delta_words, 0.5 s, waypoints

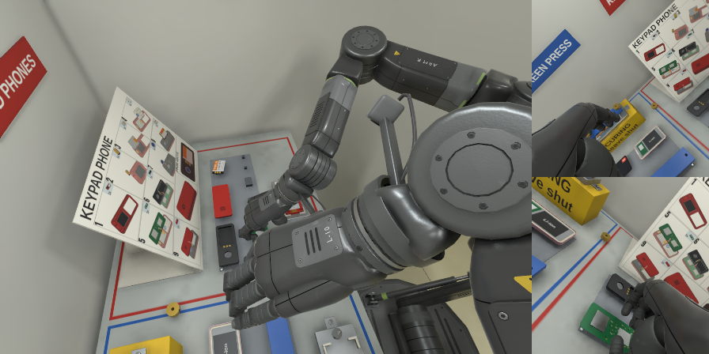R -19 574 324, 1 100 -1, -98 0 -19, 17, tips 17 24 106, 17 69 108, 7 43 74, -10 40 66, -21 39 60. L 20 313 117, 0 100 0, 100 0 4, 96, tips 15 12 123, 21 -106 124, 4 -106 125, -13 -107 122, -28 -104 102. Base. Camera 1470, -2 74 67, 100 3 0

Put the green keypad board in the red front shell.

R left 6 down 20 near 15 tipaway 1 open 1t500500500i500501500m500500500r500500500l500500500 L right 0 tipaway 0 B500500500
